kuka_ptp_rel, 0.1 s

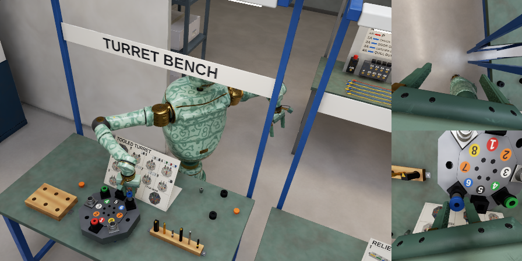R joints 93 104 -95 115 119 -102 77, 286 -525 195, 0 -1 -100, -56 -83 1, 33. L joints 73 86 -45 139 132 -125 111, 338 367 330, 31 11 -94, 30 -95 -1, 110. Torso joints 402. Base. Camera 1364 -877 1511, -65 43 -63, 50 86 7

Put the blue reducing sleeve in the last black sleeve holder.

R: PTP_REL {A1 -0.19, A2 -0.10, A3 -0.43, A4 -0.12, A5 -0.57, A6 0.78, A7 -0.34}
R: GRIP(0.0)
